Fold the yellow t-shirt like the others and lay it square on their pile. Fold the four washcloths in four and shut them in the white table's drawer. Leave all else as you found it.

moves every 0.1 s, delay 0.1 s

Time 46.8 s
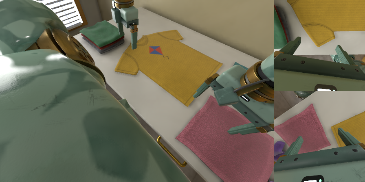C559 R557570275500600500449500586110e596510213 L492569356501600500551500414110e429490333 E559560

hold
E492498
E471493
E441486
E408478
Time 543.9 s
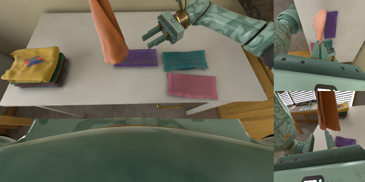C568 R512575331413528460458500591034e605554297 L479530326514599500531495595003e413510303 E500569

hold
hold
hold
hold
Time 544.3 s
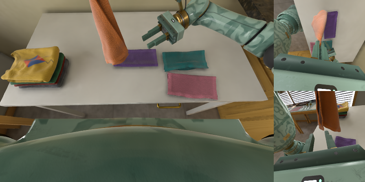C568 R512575331413528460458500591034e605554297 L479530326514599500531495595003e413510303 E500569

hold
hold
L500500499500501500500
hold
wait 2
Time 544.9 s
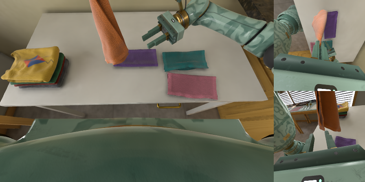C568 R512575331413528460458500591034e605554297 L479531326514599500531496595003e413510303 E500569

hold
hold
hold
hold
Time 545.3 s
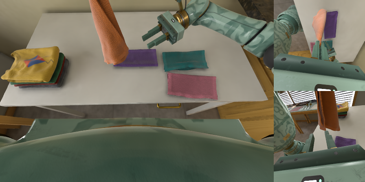C568 R512575331413528460458500591034e605554297 L479531326514599500531496595003e413510303 E500569

hold
R496502499500499500500
R491505499500498501500
R486508500499497502500
R483510500499496502500
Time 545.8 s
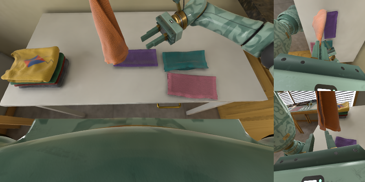C568 R509577331413527458456500590034e601555298 L479531326514599500531496595003e413510303 E500569

R482511499499496501500
R482510499500496502500
R482510500499496502500
R483510500499496502500
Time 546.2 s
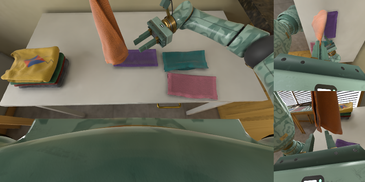C568 R502582331415524452451500587034e592559302 L479530326514599500531496595003e413510303 E500569

R486508499499497501500 L500499500
R491505499500498501500
R496502500 L500499499
R499501500
